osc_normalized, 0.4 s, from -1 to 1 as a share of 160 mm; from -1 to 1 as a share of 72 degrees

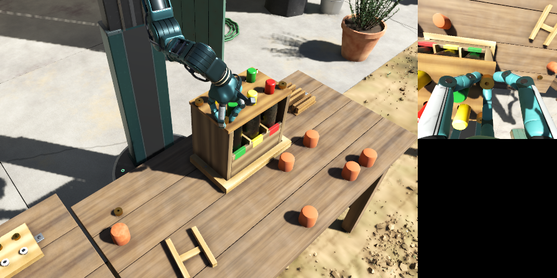R 539 39 293, 0 0 -100, -21 -98 0, 27, tips 0 -22 152, 19 11 152, -19 11 152. Base. Camera 1212 -408 1037, -60 35 -72, 51 86 0

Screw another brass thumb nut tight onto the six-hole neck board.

[0.005, -0.001, 0.000, -0.001, -0.001, -0.312, 0.90, 0.000, 0.032, -0.010, -0.036, -0.025, -0.017, 0.036, -0.020, -0.020, 0.000, 0.000, 0.000]
